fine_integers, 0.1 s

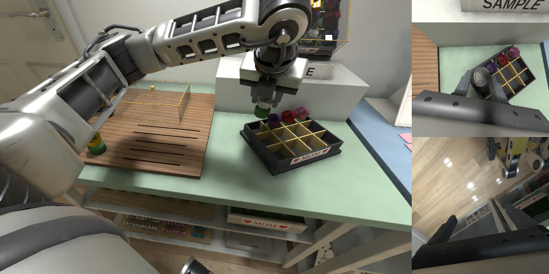R 221 -360 93, 0 0 -100, 0 100 0, 110. L 498 115 135, 50 6 -87, 12 -99 0, 39. Base. Head 32 42. Camera 111 44 345, 62 39 -68, 53 -85 0
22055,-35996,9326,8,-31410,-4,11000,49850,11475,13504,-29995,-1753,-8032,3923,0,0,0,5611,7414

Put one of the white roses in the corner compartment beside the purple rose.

22053,-35995,9327,6,-31411,-5,11000,49807,11443,13049,-30000,-1739,-8024,2951,1,3,0,5609,7414
